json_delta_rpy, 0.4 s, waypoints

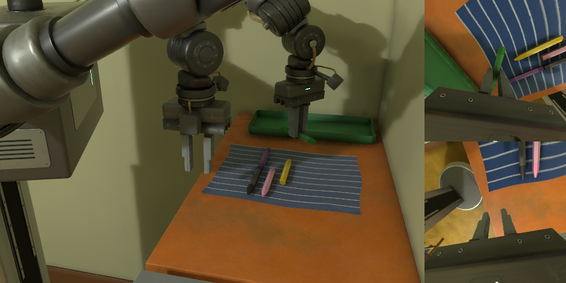R 357 -153 943, 0 0 -100, 93 -36 0, 26. L 595 44 920, 0 0 -100, -88 -47 -1, 13. Base. Camera 337 -831 1283, 6 92 -40, 100 -8 -2

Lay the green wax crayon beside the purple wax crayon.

{"right": {"position": {"x": -0.4, "y": 0.0, "z": 0.3}}, "left": {"position": {"x": -40.3, "y": -27.0, "z": -6.1}, "rotation": {"roll": -0.1, "pitch": 0.3, "yaw": -37.1}, "grip": 0.08}, "base": {"forward": 0.1, "left": 0.0, "turn_left": 0.0}}
